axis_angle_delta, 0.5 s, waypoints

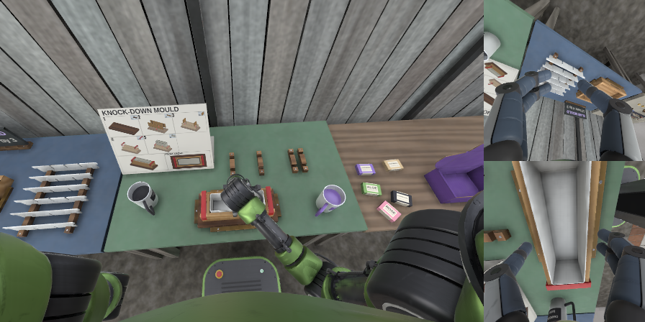R 383 -3 936, -1 0 -100, -100 -2 1, 101, tips 0 -60 146, 12 58 147, -12 58 147. L 161 666 1158, 33 17 -93, -47 88 0, 39, tips 0 29 145, 12 -28 147, -12 -27 147. Base. Camera 99 -2 1704, 51 -4 -86, -7 -100 0

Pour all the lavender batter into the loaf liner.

right position: 1.9 -7.0 2.0; rotation: -0.83 0.31 -0.46 19.1; gripper: 12.5; thumb: 0.0 -1.2 0.0; index: 0.0 1.3 0.0; middle: 0.0 1.2 0.0
left position: 0.0 0.0 0.0; gripper: 4.0; thumb: 0.0 0.0 0.0; index: 0.0 0.0 0.0; middle: 0.0 0.0 0.0
base: 0.0 0.0 0.0
